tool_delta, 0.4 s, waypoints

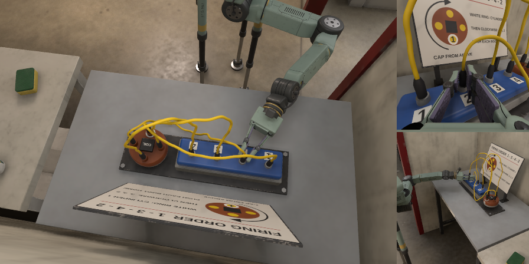R 125 794 248, -54 12 -83, -84 -2 54, 15. Base. Camera 922, -2 93 38, 100 2 0

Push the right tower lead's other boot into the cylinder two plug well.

R500500500500500500518 B500500500
